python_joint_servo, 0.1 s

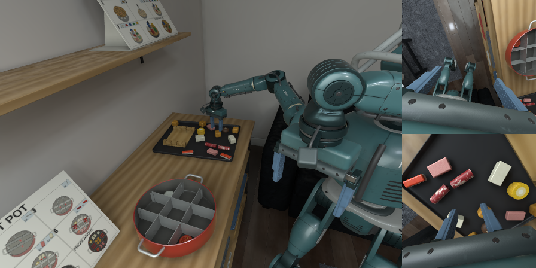R joints 68 133 -94 77 -69 74 -64, -2 -730 102, 1 0 -100, 7 -100 0, 48. L joints 143 -4 -114 61 -32 98 -123, 413 -52 402, 0 0 -100, 0 -100 0, 110. Torso joints 318. Base. Camera 751 61 725, -54 -67 -52, -75 65 -6
right.servo_j([1.180, 2.324, -1.646, 1.340, -1.213, 1.285, -1.118])
right.gripper.move(0.048)
left.servo_j([2.496, -0.071, -1.993, 1.057, -0.559, 1.703, -2.154])
left.gripper.move(0.110)
torso.move(0.318)
base.move(0.000, 0.000, 0.000)

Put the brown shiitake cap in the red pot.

right.servo_j([1.209, 2.321, -1.715, 1.178, -1.177, 1.301, -1.162])
